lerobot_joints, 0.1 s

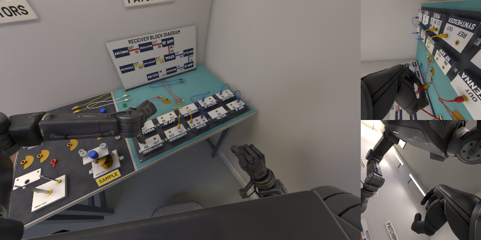R joints -50 11 16 135 157 -60 -154, 277 -187 1086, 90 42 8, -24 35 91, 12, tips 14 22 90, 14 57 91, 5 36 63, -8 34 55, -18 33 50. L joints 82 40 -107 121 12 -64 35, 531 89 991, 62 36 -70, -54 84 -4, 1, tips 14 -28 90, 16 -46 91, 5 -38 53, -8 -36 47, -18 -35 43. Torso joints 788. Base. Head -8 53. Camera 125 -10 1450, 59 -9 -80, -14 -99 0
{"right_j1.pos": -50.4, "right_j2.pos": 10.9, "right_j3.pos": 16.5, "right_j4.pos": 134.7, "right_j5.pos": 157.5, "right_j6.pos": -59.8, "right_j7.pos": -154.1, "right_grip.pos": 15, "right_thumb_x.pos": 14.1, "right_thumb_y.pos": 21.9, "right_thumb_z.pos": 90.4, "right_index_x.pos": 14.3, "right_index_y.pos": 57.0, "right_index_z.pos": 91.3, "right_middle_x.pos": 5.3, "right_middle_y.pos": 36.4, "right_middle_z.pos": 62.8, "right_ring_x.pos": -8.2, "right_ring_y.pos": 33.8, "right_ring_z.pos": 55.4, "right_little_x.pos": -18.0, "right_little_y.pos": 32.6, "right_little_z.pos": 50.1, "left_j1.pos": 82.3, "left_j2.pos": 40.3, "left_j3.pos": -106.8, "left_j4.pos": 120.8, "left_j5.pos": 12.0, "left_j6.pos": -63.9, "left_j7.pos": 35.0, "left_grip.pos": 1, "left_thumb_x.pos": 14.4, "left_thumb_y.pos": -28.3, "left_thumb_z.pos": 90.1, "left_index_x.pos": 15.6, "left_index_y.pos": -46.4, "left_index_z.pos": 91.3, "left_middle_x.pos": 5.3, "left_middle_y.pos": -37.7, "left_middle_z.pos": 52.7, "left_ring_x.pos": -8.5, "left_ring_y.pos": -35.9, "left_ring_z.pos": 46.8, "left_little_x.pos": -18.2, "left_little_y.pos": -35.3, "left_little_z.pos": 42.8, "t1.pos": 788.0, "forward.pos": 0.0, "left.pos": 0.0, "turn_left.pos": 0.0, "pan.pos": -8.1, "tilt.pos": 53.1}

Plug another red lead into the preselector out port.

{"right_j1.pos": -50.3, "right_j2.pos": 10.9, "right_j3.pos": 16.5, "right_j4.pos": 134.8, "right_j5.pos": 157.5, "right_j6.pos": -59.7, "right_j7.pos": -154.1, "right_grip.pos": 15, "right_thumb_x.pos": 14.0, "right_thumb_y.pos": 21.3, "right_thumb_z.pos": 90.5, "right_index_x.pos": 14.2, "right_index_y.pos": 56.9, "right_index_z.pos": 91.3, "right_middle_x.pos": 5.3, "right_middle_y.pos": 36.4, "right_middle_z.pos": 63.2, "right_ring_x.pos": -8.3, "right_ring_y.pos": 34.0, "right_ring_z.pos": 54.8, "right_little_x.pos": -17.7, "right_little_y.pos": 32.6, "right_little_z.pos": 49.4, "left_j1.pos": 74.9, "left_j2.pos": 36.5, "left_j3.pos": -113.3, "left_j4.pos": 125.0, "left_j5.pos": -4.6, "left_j6.pos": -75.4, "left_j7.pos": 37.6, "left_grip.pos": 0, "left_thumb_x.pos": 15.6, "left_thumb_y.pos": -41.1, "left_thumb_z.pos": 83.4, "left_index_x.pos": 18.7, "left_index_y.pos": -33.1, "left_index_z.pos": 82.5, "left_middle_x.pos": 5.3, "left_middle_y.pos": -37.5, "left_middle_z.pos": 52.7, "left_ring_x.pos": -8.6, "left_ring_y.pos": -36.1, "left_ring_z.pos": 46.4, "left_little_x.pos": -17.9, "left_little_y.pos": -35.3, "left_little_z.pos": 43.0, "t1.pos": 787.5, "forward.pos": 0.1, "left.pos": -0.1, "turn_left.pos": 0.0, "pan.pos": -8.1, "tilt.pos": 53.1}
